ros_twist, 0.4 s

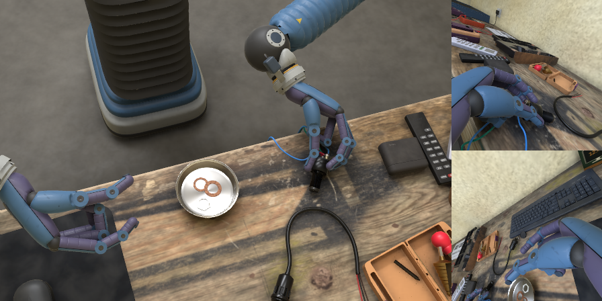R 972 -159 1078, 2 98 -20, 91 -10 -40, 24, tips 16 13 144, 15 70 142, 6 34 81, -9 32 70. L 933 183 927, 86 -30 -41, -35 -94 -6, 25, tips 13 -25 145, 24 -61 141, 6 -68 143, -9 -36 57. Camera 1210 -129 1658, -42 19 -89, 31 95 6

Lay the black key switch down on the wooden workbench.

right_twist: {linear: {x: 0.000, y: 0.000, z: 0.000}, angular: {x: 0.00, y: 0.00, z: 0.00}}
right_gripper: {position: 0.024}
right_thumb: {thumb_x: 0.000, thumb_y: 0.000, thumb_z: 0.000}
right_index: {index_x: 0.000, index_y: 0.000, index_z: 0.000}
right_middle: {middle_x: 0.000, middle_y: 0.000, middle_z: 0.000}
right_ring: {ring_x: 0.000, ring_y: 0.000, ring_z: 0.000}
left_twist: {linear: {x: 0.002, y: -0.001, z: -0.001}, angular: {x: 0.00, y: 0.00, z: 0.00}}
left_gripper: {position: 0.029}
left_thumb: {thumb_x: 0.000, thumb_y: 0.022, thumb_z: 0.001}
left_index: {index_x: 0.003, index_y: -0.014, index_z: 0.003}
left_middle: {middle_x: 0.001, middle_y: -0.020, middle_z: 0.005}
left_ring: {ring_x: 0.000, ring_y: 0.000, ring_z: 0.000}
